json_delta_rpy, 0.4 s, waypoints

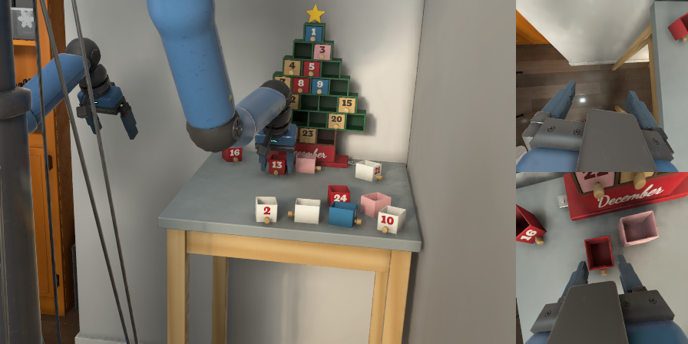R 679 -230 785, 49 7 -87, 15 -99 0, 56. L 549 149 863, 50 -5 -87, -9 -100 0, 94. Base. Camera -852 -652 1259, 91 28 -30, 30 -95 4

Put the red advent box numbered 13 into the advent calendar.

{"right": {"position": {"x": -1.3, "y": 0.4, "z": -0.8}, "rotation": {"roll": 0.0, "pitch": 1.5, "yaw": 0.0}, "grip": 0.36}, "left": {"position": {"x": -0.1, "y": -0.3, "z": 0.0}, "rotation": {"roll": 0.0, "pitch": 0.2, "yaw": 0.0}}, "base": {"forward": 0.2, "left": 0.0, "turn_left": 0.0}}
